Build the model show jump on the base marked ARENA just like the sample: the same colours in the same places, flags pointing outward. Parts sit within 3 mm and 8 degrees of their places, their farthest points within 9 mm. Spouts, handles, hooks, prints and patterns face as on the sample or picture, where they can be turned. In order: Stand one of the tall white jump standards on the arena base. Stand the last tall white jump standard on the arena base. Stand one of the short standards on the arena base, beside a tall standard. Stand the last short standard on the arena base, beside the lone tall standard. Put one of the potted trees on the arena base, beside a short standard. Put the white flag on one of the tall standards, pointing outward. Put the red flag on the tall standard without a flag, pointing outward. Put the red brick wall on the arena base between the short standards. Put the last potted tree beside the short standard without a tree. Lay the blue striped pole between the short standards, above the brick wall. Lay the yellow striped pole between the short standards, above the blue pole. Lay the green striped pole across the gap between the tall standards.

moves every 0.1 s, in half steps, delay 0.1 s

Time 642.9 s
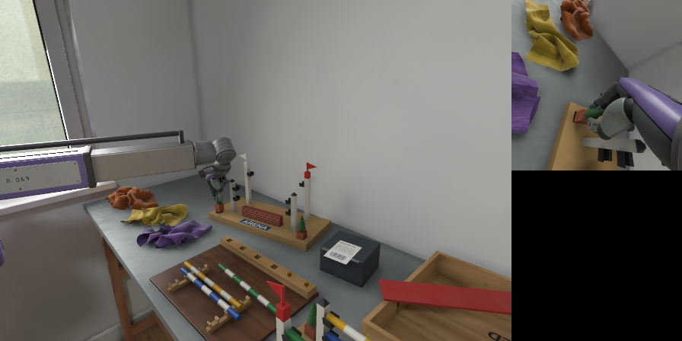C517 R460607507514599508444502583014t515533622i524563623m506561623r492529569l483530561e448555471

R498510498
R500510500
R500508500
R498506498
hold
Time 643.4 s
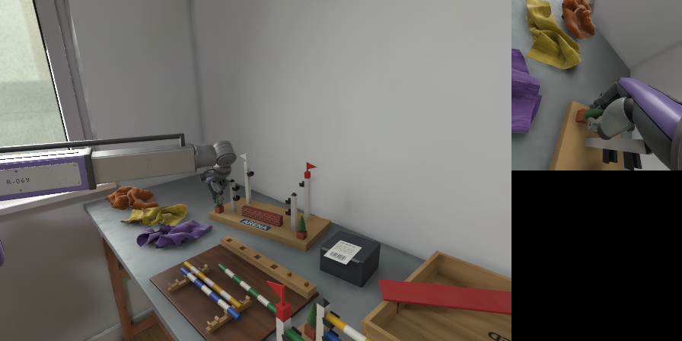C517 R459609507514599508444502583014t515533622i524563623m506561623r492529569l483530561e449558471

hold
Rt502506499i500497500m500497499r500500499
Rt502507498r500500498
Rt501505499l501500500
Rt500502500i500499500m500499500r500500499l501500500
Rt500499500i500501500m500501500r500500501l500500501
Rl500500501
Rt500499499i499502500m500501500
Rt500499500m500502500
Rt500496500i500504500m500504500
Rt500494500i500506500m500508500r500500502l500501502
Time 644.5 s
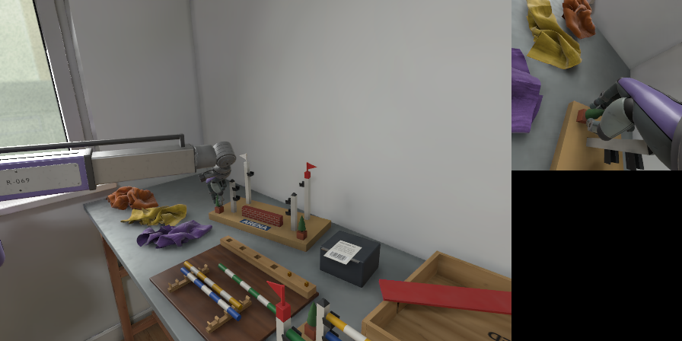C517 R459610507514599508444502583017t515531622i523564623m506562623r492529569l482530562e448558471

Rt500495500i500505500m500507500r500500504l500501505
Ri500502500m500504500r499500505l500501506
Rr499500504l500501506
Rr499501503
R500494500r500501502
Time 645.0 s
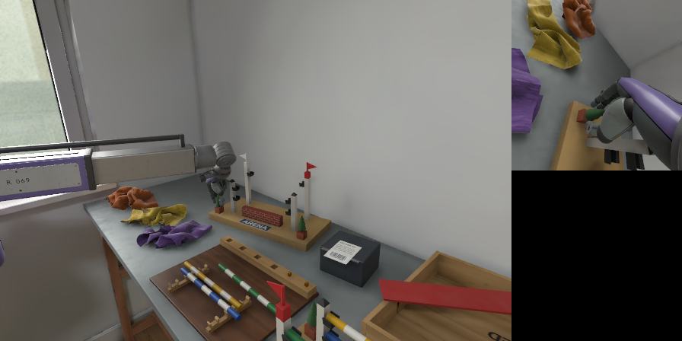C517 R459610507514599508444502583029t515526622i524569623m506570623r491530575l482531567e448558471

R500476500t500497500i500503499m500503500r500501502l501501502
R500456498
R498444498
R498444498i500501500
R498460498
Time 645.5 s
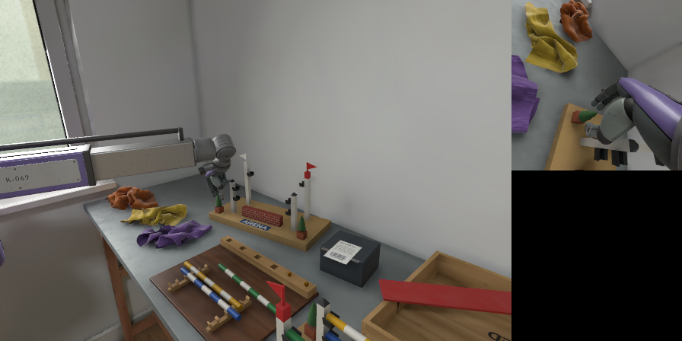C517 R459602507514599508444502583034t515523622i524572623m507572623r491531578l482532570e448551471

R500478498
hold
hold
hold
hold
hold
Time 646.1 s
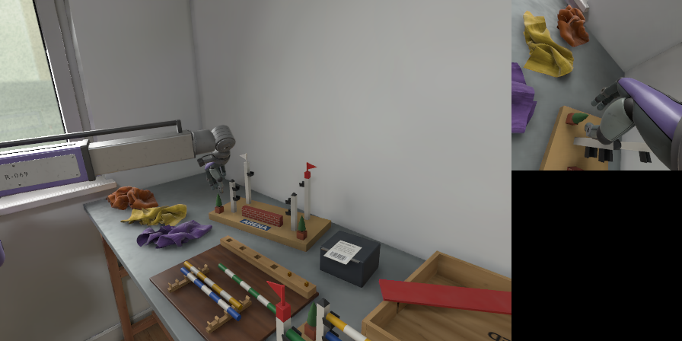C517 R459597507514599508444502583034t515523622i524572623m507573623r491531578l482532570e448547471

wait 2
R495498484504508502500t500504500i500498500m500497500
R492498466508516502500t500505500i500496500m500495500
R491498444510524501500t500505500
R490498430512528501500t500504500i500496500m500495500
R492498420514532503500t500503500i500496500m500496500
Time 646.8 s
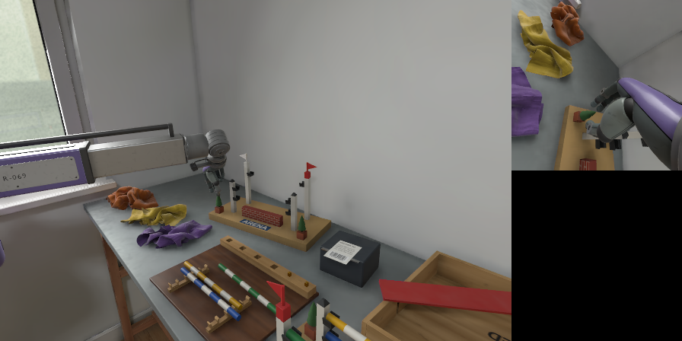C517 R458597499514598511455496589026t515528622i524569623m506568623r491531578l482532570e445548462

R493498416516534503500t501500500i500499500m500499500
R497498412516534501500t501505498i500498499m500498499r500500498l501500499
R497500410514534501500t500501500i500499500m500499500r500501500l500500501
R499500408514534503500t500502500r500501500
R503500406514534503500t500504499i500498500m500497499r500499497l501500499
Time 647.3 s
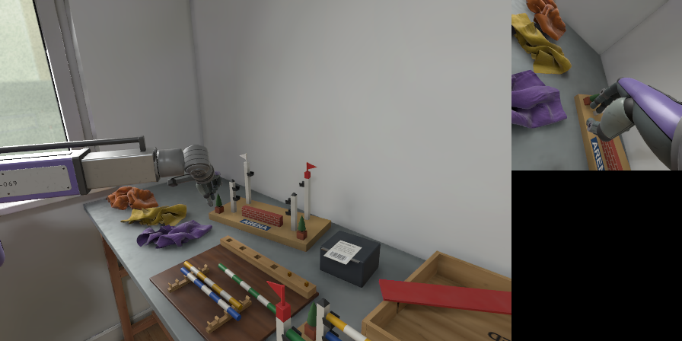C517 R457597476517596520485482597019t515531621i524565623m506564622r491531578l482532570e433552436

R507498401514536503500t500506498i500497499m500497499r500499496l502499496
R506500399514534501500t500499500i500501500m500501500r500499500l500501501
R508500395514534501500i500500501m500502501r500500502l500501502
R512500393514534503500i500499501
R514500391514534503500t500498501i500499500
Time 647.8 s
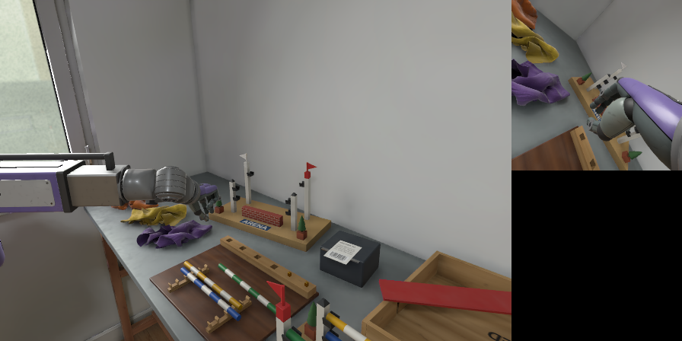C517 R459597450522593528516468593017t515532621i524565623m506564623r491531578l482532570e423556410

R514500391514532501500
R512502391512532501500i500501500
R510504391512530501500
R506512393512530503500
R502520394512530503500
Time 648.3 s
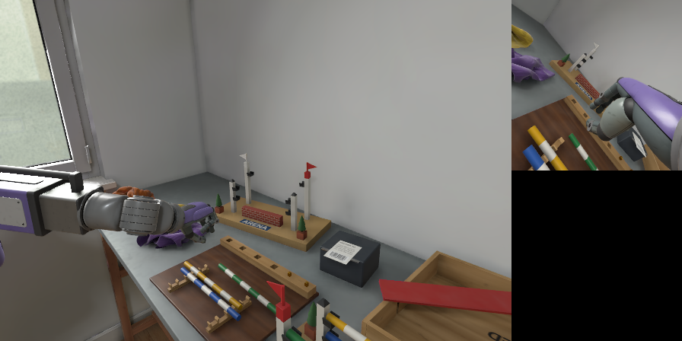C517 R462597421529590533542457580018t515531622i524564623m506564623r492531578l482532570e415561387

R496532398512530501500
R493540404510528501500
R492542422508524502500
R493538442506518502500
R496524466504512502500
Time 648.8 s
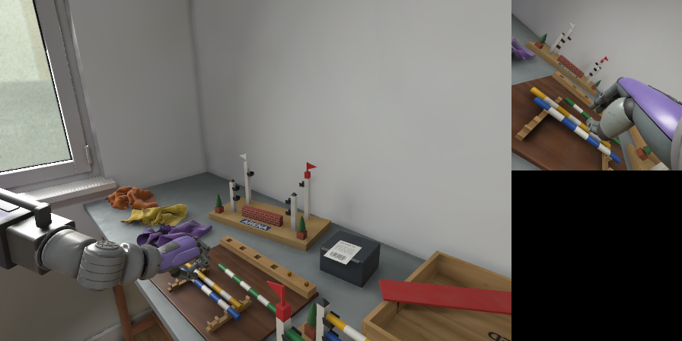C517 R462606397536587534561450562018t515531622i524564623m506564623r492531578l482532570e407571369

R499510484
R500504496
hold
hold
hold
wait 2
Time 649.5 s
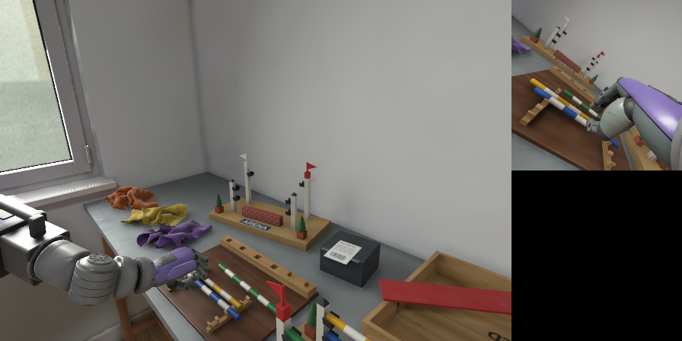C517 R461609393537587534563450559018t515531622i524564623m506564623r492531578l482532570e405574365

hold
hold
hold
R500498504
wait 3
R504512506
R509524510500502500500
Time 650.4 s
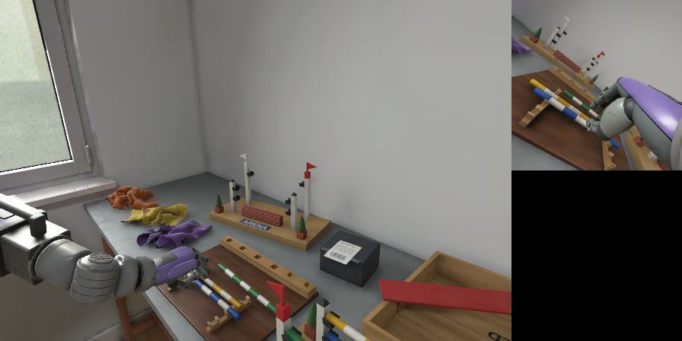C517 R461609393537587534563450559018t515531622i524564623m506564623r492531578l482532570e405574366

R511532511
R511532511
R511530511
R509526512t500502500i500497499m500498500
R506516508t500505500i500494499m500495500
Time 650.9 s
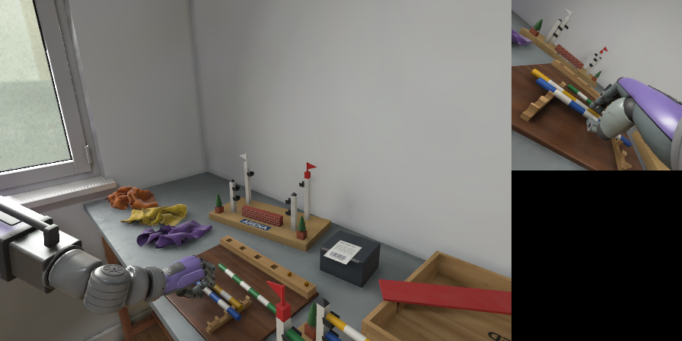C517 R464618396537587534564450559018t515531622i524564623m506564623r492531578l482532570e408581368

R502508504i500495499
Rt500504500i500498500m500495500
Rt500499500i500503501m500495500
R500500500t500503499i500499500m500498499r500500499
Rt501507497i499497499m499497498r500499496l501499497
Rl502499496
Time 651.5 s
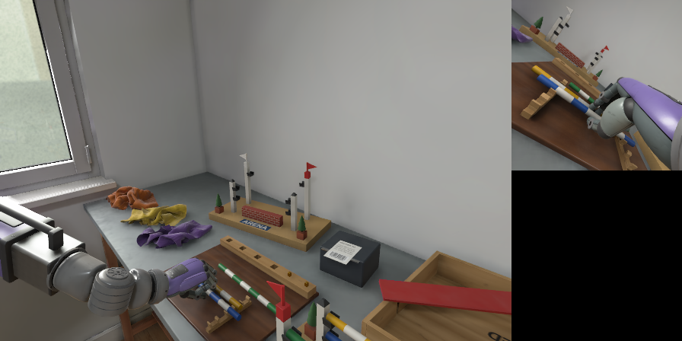C517 R465619397537587534564450559011t515534622i524561623m507560623r492531578l482532570e409583369

Rt501508498i499496499m499495498r500499496
Rt501507498m500495498r500499496l502499496
Rr500499496l501499496
Rr500499496
Rr500499496l501500497
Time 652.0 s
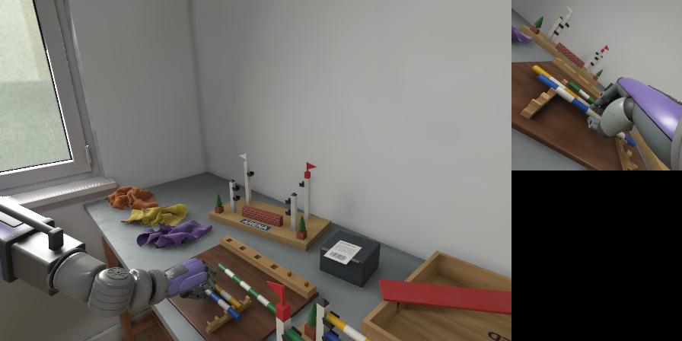C517 R465619397537587534564450559009t515536622i523560622m506560623r492529572l483530563e409583369

Rr500499496
hold
R500496502t500507498r500500496l500501498
R500484502
R498470500
R498464500
R500466500i500497499r500501498
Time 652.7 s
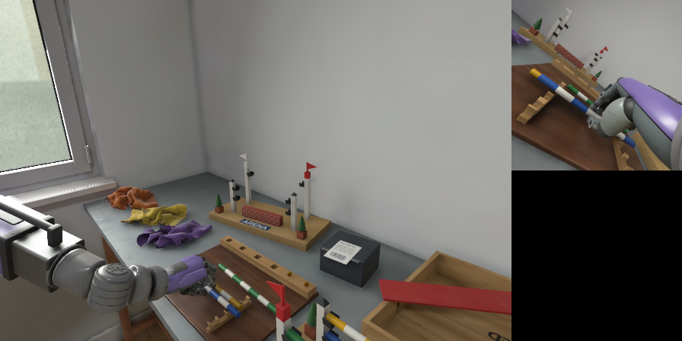C517 R465616397537587534564450559009t515535622i523560622m506560623r492529567l483531559e408580369

R500478502
hold
hold
hold
R507484516500498500500
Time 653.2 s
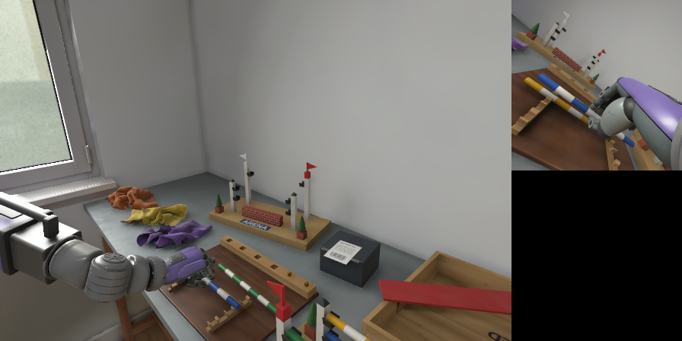C517 R465612397537587534564450559009t515535622i524560622m506560623r492529566l483531558e408576369

R516470535498498502500
R525458557494496504500
R530454572494494504500
R533458588494494504500
R531468596494494504500
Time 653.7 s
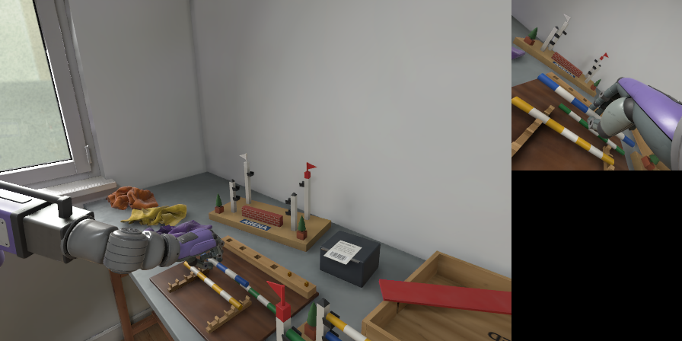C517 R470604408534589532563454562009t515535622i524560622m506560623r492529566l483531558e414569377

R530480601494494504500
R530490601494494504500
R532494602494494504500
R530498604494492506500
R532498604494492506500
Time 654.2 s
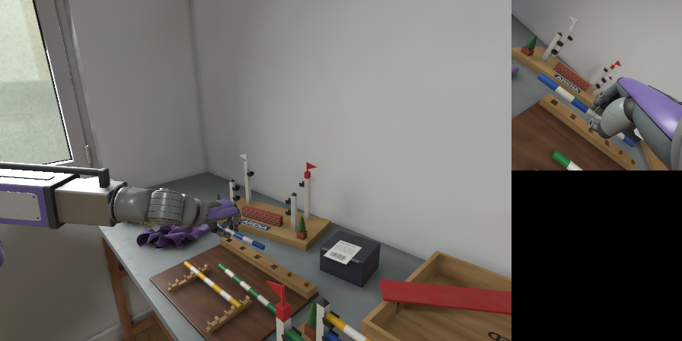C517 R478600434527592528562461568009t515535622i524560622m506560623r492529566l483531558e425562399

R532498602494494504500
R532496602494494504500
R534496600494494504500
R534498600494492504500
R531498596494492504500
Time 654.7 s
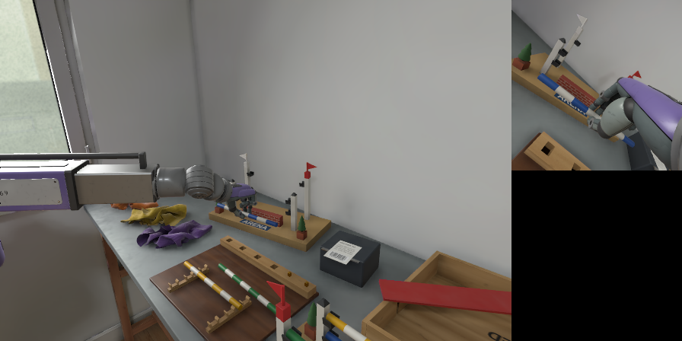C517 R487599461520595524559469574009t515535622i524560622m506560623r492529566l483531558e439559422

R527498583496494504500
R522496563496496502500
R514496537498498502500
R505496518
R500498504
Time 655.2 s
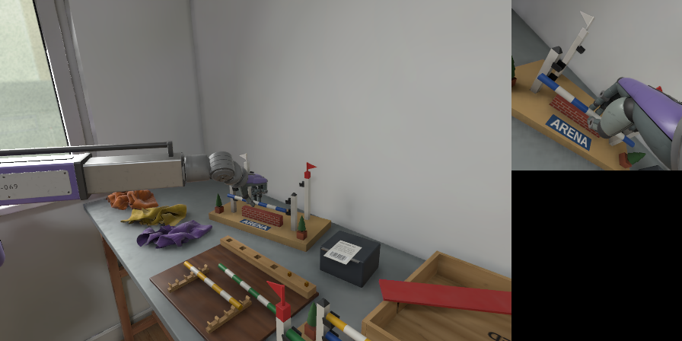C517 R494600480515597520557474578009t515535622i524560622m506560623r492529566l483531558e449557440

hold
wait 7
R498498498
hold
R498496498
hold
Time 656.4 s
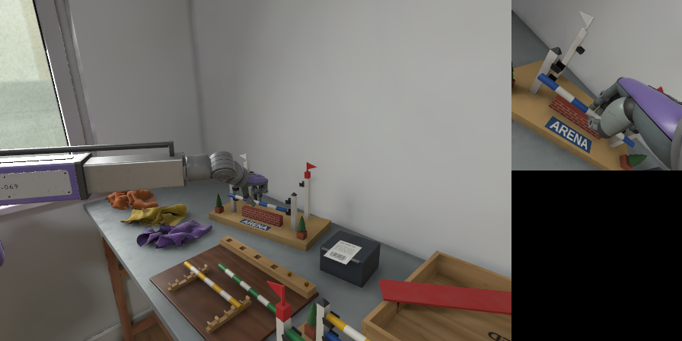C517 R494600481515597521557474578009t515535622i524560622m506560623r492529566l483531558e449557440

hold
R507500512500500498500
R517502523498500498500
R522504529498502498500
R518506527
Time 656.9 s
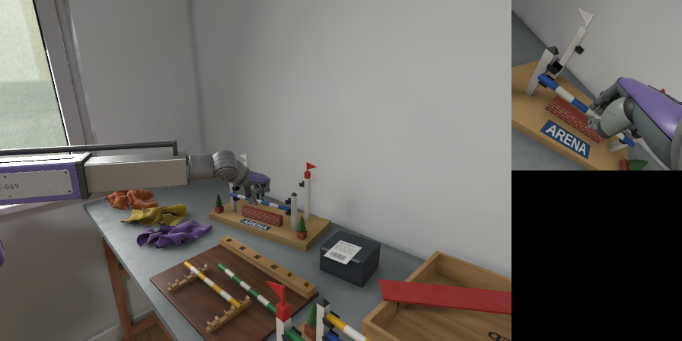C517 R497600484516597520557474578009t515535622i524560622m506560623r492529566l483531558e451557442

R509512516
R504514506500500498500
R500512500
R498510498
hold
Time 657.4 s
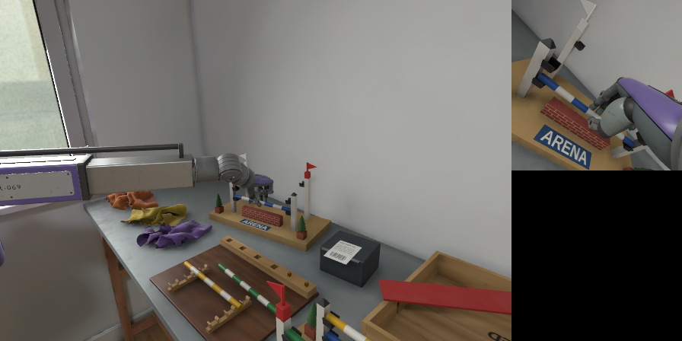C517 R499603487517597520557474578009t515535622i524560622m506560623r492529566l483531558e453560446

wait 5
R498498500
Rt501505498i500498500m500496499
Rt500502500i500499500m500499500r500500499
Rt500499500i500501500m500501500r500500501
Rr499500500
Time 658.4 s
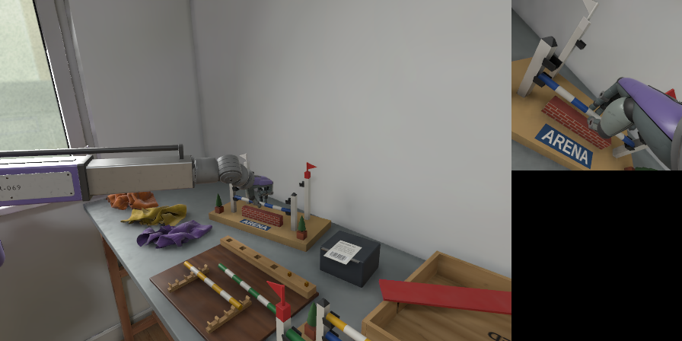C517 R499604487517597520557474578010t515535622i524560622m507560623r492529566l483531558e453561446

Rt500499500i500502500m500501500r500500499
Rt500499500i500503500m500501500r500500499
Rt500498500m500502500
Ri500500499
Rt500497500i500501500m500502500r500500503l500500504
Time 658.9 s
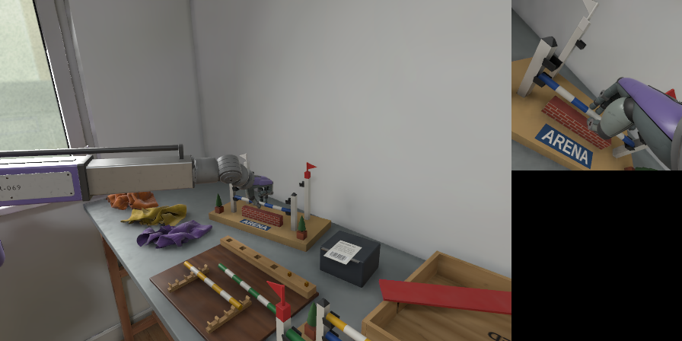C517 R499604487517597520557474578015t515533622i524563623m506562623r492529567l483531559e453561446

Rt500498500r500500505l499500505
R498494498m500501500r499500506l499501508
R496480496r499500505l500501505
R494464494r499501503l500501504
R492452492r500501503
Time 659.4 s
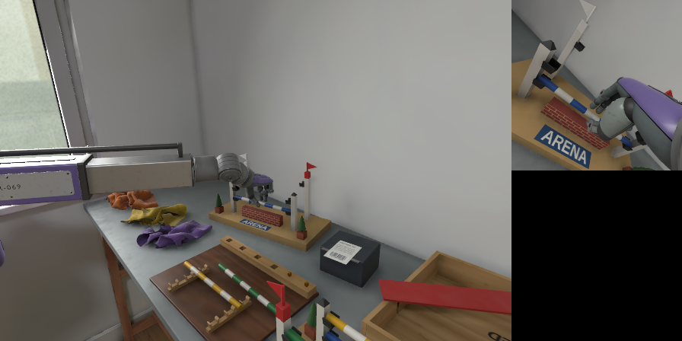C517 R498602487517597520557474578018t515531622i524564623m506564623r492529574l482532566e453560446

R491450490l500501502
R494464492r500501503l500501502
R496482496l500500504
R498492498l500500503
Rl500500501
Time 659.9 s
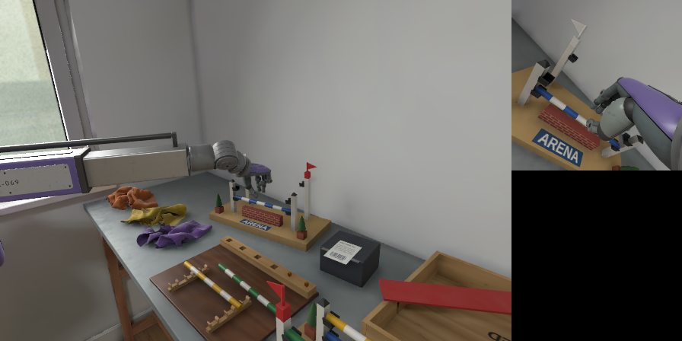C517 R497593485517597520557474578018t515531622i524564623m506564623r492531578l482533569e451552444

Rl500500501
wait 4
R491498480500502500500t500498500i500502500m500502500
R482498457498504500500
R472498431498504502500m500502500
R465498418498504502500
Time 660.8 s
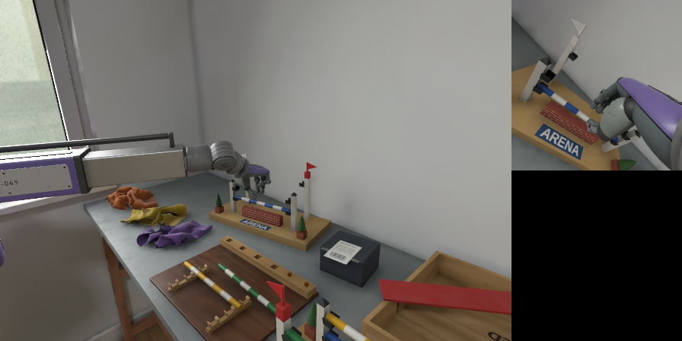C517 R495593481517597519558474577021t515530622i524565623m507565623r491531578l482532571e449551441

R463498408498506502500
R461498404498506502500
R460498400498506504500
R460498402498506504500
R462500402496506504500
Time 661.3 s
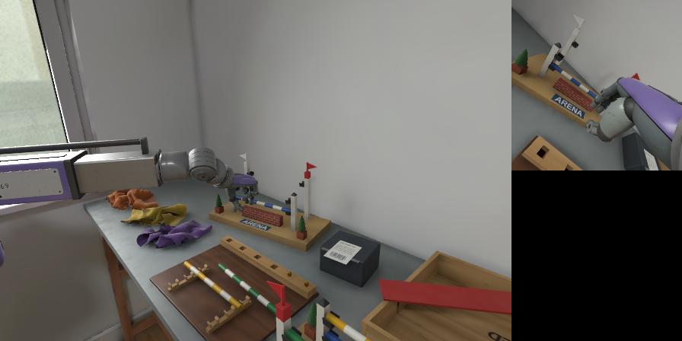C517 R486593457516597517562476574022t515529622i524566623m507566623r491531578l482532571e438551422

R460502402496506504500
R463508404498506502500
R462514402498506502500
R465524406496506504500
R465534408496506504500
